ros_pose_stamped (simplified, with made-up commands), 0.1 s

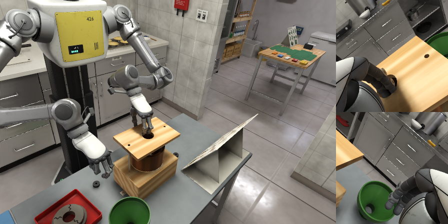R 619 -244 264, 0 0 -100, 98 18 0, 37, tips 14 24 134, 26 77 135, 7 78 135, -11 44 71. L 547 -4 278, 0 -1 -100, -100 0 0, 48, tips 13 -19 134, 26 -83 135, 7 -83 135, -11 -47 60. Base. Camera 1096 -488 865, -53 64 -56, 72 68 10
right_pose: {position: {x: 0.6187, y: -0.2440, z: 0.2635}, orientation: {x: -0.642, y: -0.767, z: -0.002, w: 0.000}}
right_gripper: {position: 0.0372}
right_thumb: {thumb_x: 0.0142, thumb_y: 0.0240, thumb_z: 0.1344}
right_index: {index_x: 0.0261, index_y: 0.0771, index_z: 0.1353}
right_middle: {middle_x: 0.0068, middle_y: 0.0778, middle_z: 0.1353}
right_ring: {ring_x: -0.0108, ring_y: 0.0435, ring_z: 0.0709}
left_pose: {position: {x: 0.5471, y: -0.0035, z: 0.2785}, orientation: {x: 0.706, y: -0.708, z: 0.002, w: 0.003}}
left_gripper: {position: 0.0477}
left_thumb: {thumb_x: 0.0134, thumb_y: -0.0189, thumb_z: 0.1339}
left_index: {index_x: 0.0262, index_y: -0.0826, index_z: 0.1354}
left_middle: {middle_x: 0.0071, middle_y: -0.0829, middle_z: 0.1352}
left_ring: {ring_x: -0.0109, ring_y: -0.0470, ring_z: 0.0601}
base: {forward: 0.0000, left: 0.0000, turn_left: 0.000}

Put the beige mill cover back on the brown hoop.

right_pose: {position: {x: 0.6187, y: -0.2439, z: 0.2637}, orientation: {x: -0.642, y: -0.767, z: -0.001, w: 0.000}}
right_gripper: {position: 0.0377}
right_thumb: {thumb_x: 0.0139, thumb_y: 0.0242, thumb_z: 0.1344}
right_index: {index_x: 0.0265, index_y: 0.0772, index_z: 0.1352}
right_middle: {middle_x: 0.0068, middle_y: 0.0777, middle_z: 0.1353}
right_ring: {ring_x: -0.0107, ring_y: 0.0437, ring_z: 0.0710}
left_pose: {position: {x: 0.5474, y: -0.0034, z: 0.2756}, orientation: {x: 0.708, y: -0.707, z: 0.002, w: -0.001}}
left_gripper: {position: 0.0330}
left_thumb: {thumb_x: 0.0184, thumb_y: -0.0659, thumb_z: 0.1159}
left_index: {index_x: 0.0235, index_y: -0.0571, index_z: 0.1285}
left_middle: {middle_x: 0.0059, middle_y: -0.0582, middle_z: 0.1267}
left_ring: {ring_x: -0.0109, ring_y: -0.0464, ring_z: 0.0605}
base: {forward: -0.0001, left: -0.0001, turn_left: 0.000}
